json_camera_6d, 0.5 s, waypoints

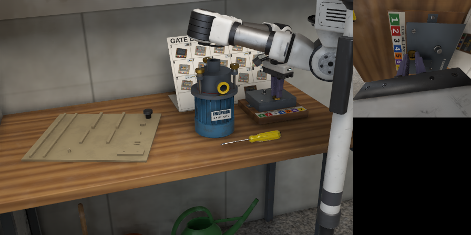R 369 -90 1547, 5 91 42, -50 -34 80, 16. Base. Camera 663, -5 -91 -41
{"arm": {"position": [0.369, -0.090, 1.547], "rotation": [-0.866, 0.247, -0.435, -0.497, -0.339, 0.799], "gripper": 0.016}, "base": [0.000, 0.000, 0.000]}

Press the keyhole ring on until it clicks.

{"arm": {"position": [0.370, -0.079, 1.552], "rotation": [-0.866, 0.247, -0.434, -0.497, -0.337, 0.800], "gripper": 0.016}, "base": [0.000, 0.000, 0.000]}
